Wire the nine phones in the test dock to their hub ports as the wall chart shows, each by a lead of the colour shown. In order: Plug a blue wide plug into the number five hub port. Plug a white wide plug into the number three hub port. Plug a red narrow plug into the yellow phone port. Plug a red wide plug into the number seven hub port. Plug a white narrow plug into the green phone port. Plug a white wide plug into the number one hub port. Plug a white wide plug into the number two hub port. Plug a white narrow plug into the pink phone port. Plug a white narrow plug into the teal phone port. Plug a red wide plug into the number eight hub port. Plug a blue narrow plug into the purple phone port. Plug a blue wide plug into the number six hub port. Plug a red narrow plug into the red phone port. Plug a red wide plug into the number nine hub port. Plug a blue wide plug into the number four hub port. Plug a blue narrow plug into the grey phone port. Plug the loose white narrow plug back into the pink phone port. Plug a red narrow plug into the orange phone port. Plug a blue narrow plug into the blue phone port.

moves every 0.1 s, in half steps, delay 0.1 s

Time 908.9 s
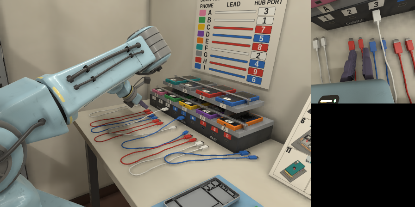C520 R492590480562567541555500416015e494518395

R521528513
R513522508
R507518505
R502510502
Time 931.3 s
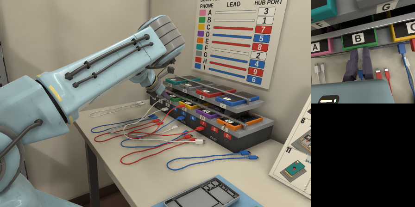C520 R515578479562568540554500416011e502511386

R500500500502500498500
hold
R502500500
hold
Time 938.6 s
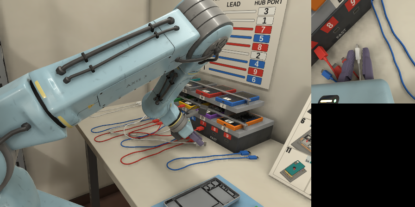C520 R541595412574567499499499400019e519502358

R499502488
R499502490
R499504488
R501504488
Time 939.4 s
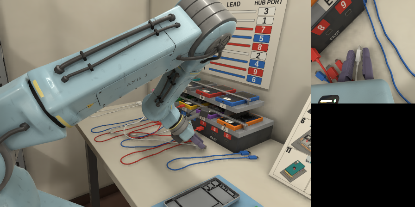C520 R541595408574567499499499400019e520501356

R481472504500488500500e496480483
R465470504500478500500e497476477
R457468503500474500500
R461470503500474500500
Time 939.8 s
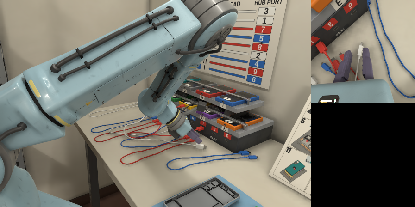C520 R537590408574567505507499400025e519497353

R476484501500484500500
hold
hold
hold
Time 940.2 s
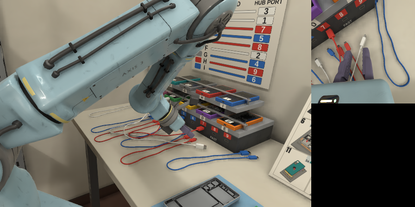C520 R531586409573567514519499402025e517492351

R508508501500510500494
R518514502500520500500
R524520503500528500500e501522528
R524522501500530500500
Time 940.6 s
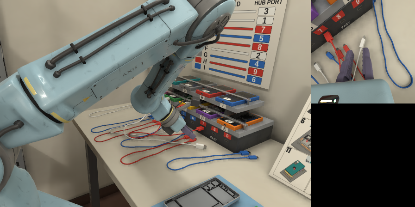C520 R533587409574567509512499401019e517494353

R520524498500520500500
R516524498500510500500
R514522498500504500500
R512522499
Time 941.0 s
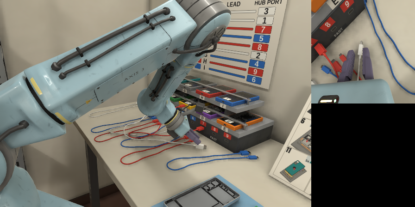C520 R538592409574567497496499400019e518499358

R508512501
R504504502
R503498508
R505496513
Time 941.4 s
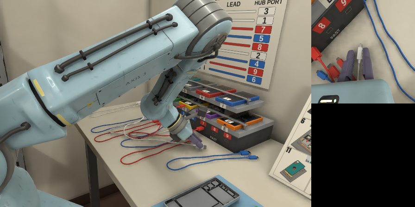C520 R540595409574567497496500400019e519501358

R505494513e502504500
R503494512e502504500
R505498513e500504504
R505500513e499506506
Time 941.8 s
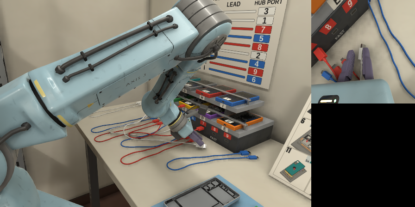C520 R540594412574567497496500400019e519502359

R505504513
R503506512
R503504508
R502500504
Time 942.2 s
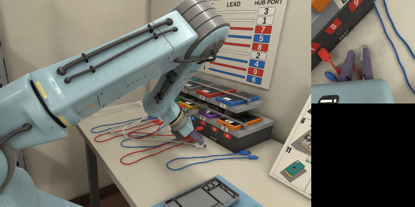C520 R541595414574567497496499400019e519503360

R500490500
R496480498500500500506
R489478493500494500500
R477482489500488500500
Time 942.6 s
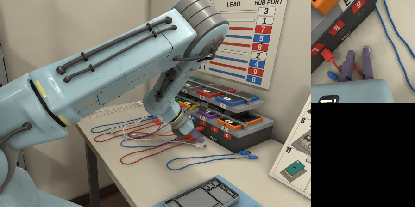C520 R541593415574567497496500400019e518501360

R468478482500484500500e499474476
R462474481500482500500e499472472
R468478484500484500500
R475484489500488500500
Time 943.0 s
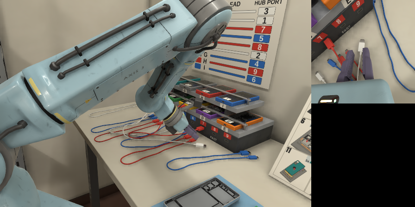C520 R535588411574567505507500400024e517496355

R485492492500492500500
hold
hold
hold
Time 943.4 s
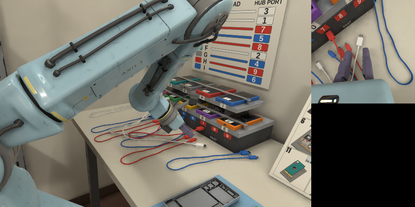C520 R531586410574567510514500401025e517493353

R512512501500502500503
R522524505
R530532506
R532532506500502500500e520536498
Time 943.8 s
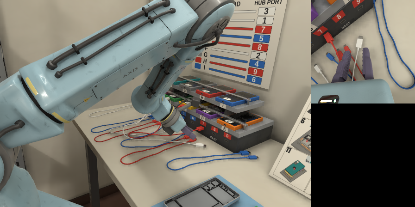C520 R534588410574567509513500401028e518495354

R530530504e521536496
R524526503500500500500
R514522502
R508518501
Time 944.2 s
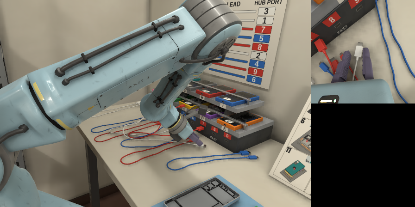C520 R540595411574567508512500401028e522502353

R502510500
R500504500
hold
R500500500500500500481
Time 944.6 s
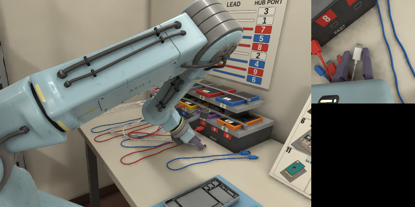C520 R541597411574567509512500401028e522504354

hold
hold
hold
hold
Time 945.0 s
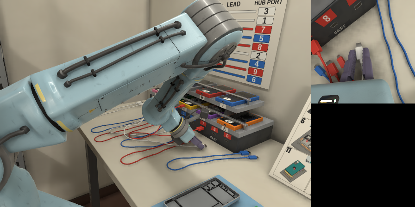C520 R541597411574567509512500401015e522504354

hold
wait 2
R496480502
R490458501
R475436503500498500500e479448487
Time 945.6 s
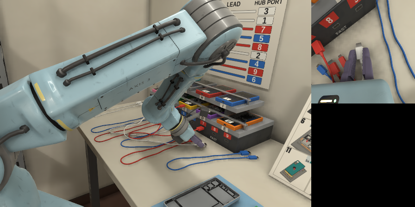C520 R541596411574567509512500401015e522503353

R461424505500496500500e469438488
R442420509500494500500e458430495
R426422515500490500500e449430504
R416430528500490500500e446440516
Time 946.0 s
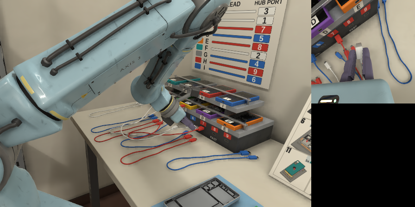C520 R530578413574567512516500401015e515490352

R416442544498490500500e448454528
R418458563498488502500e453474543
R422470577500488502500e459492554
R429484586500488500500e464510562
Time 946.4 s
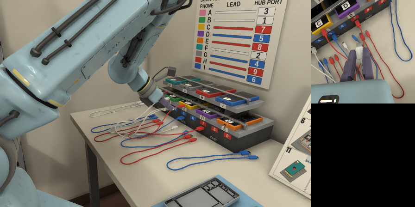C520 R512567424572567518525499403015e504480357

R435494591500488500500e468522567
R436498595500488500500e470530569
R436500597502488500500e467534571
R438502599502488500500e466538568
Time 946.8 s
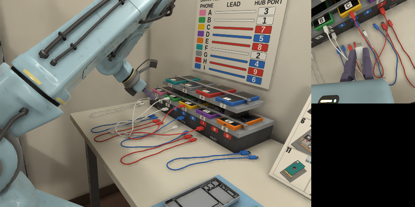C520 R498565444570567524533499406015e497484372

R442504598500488500500e464544566
R450512599500488500500e468552565
R460522600502488500500e472562563
R477532594502488498500e479568556
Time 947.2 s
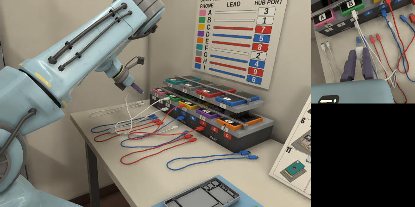C520 R486567466568568530541499409015e489493386

R492540588500488498500e484574548
R509550580500488500500e491574539
R521558573502490500500e496578534
R530560568502490500500e496578530
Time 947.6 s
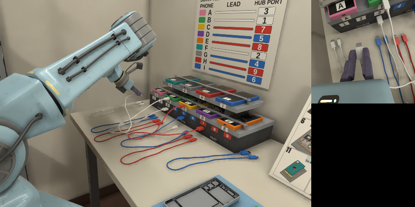C520 R485577484565568535548499412015e485509398

R532560566502490500500e495580526
R534550554502492498500
R533538540502494498500
R531524528
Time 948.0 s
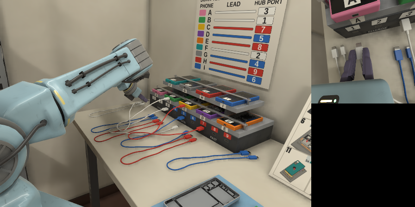C520 R491588497563567539553499415015e483525404

R530516520
R519508510
R506502503500500500500
hold
